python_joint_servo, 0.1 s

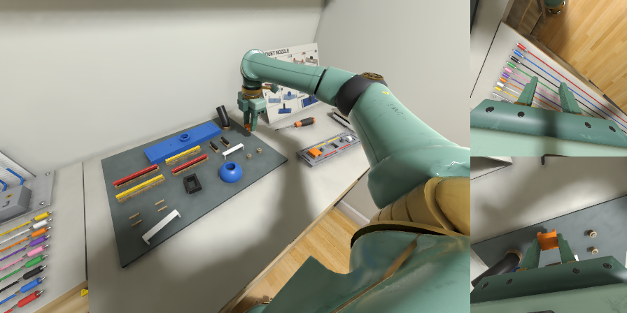R joints 109 56 -89 77 128 -114 -27, 600 -413 64, 0 -1 -100, -100 8 0, 33. L joints 147 71 -114 115 148 -120 106, 459 354 158, 0 0 -100, -39 92 -1, 43. Torso joints 174. Base. Head -37 44. Camera 211 -49 408, 57 -43 -70, -60 -80 0
right.servo_j([1.906, 0.982, -1.561, 1.345, 2.228, -1.991, -0.467])
right.gripper.move(0.033)
left.servo_j([2.559, 1.235, -1.991, 2.009, 2.578, -2.087, 1.851])
left.gripper.move(0.043)
torso.move(0.174)
base.move(0.000, 0.000, 0.000)
head.move(-0.642, 0.771)

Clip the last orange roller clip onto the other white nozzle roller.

right.servo_j([1.959, 1.122, -1.583, 1.427, 2.273, -2.038, -0.298])
right.gripper.move(0.023)
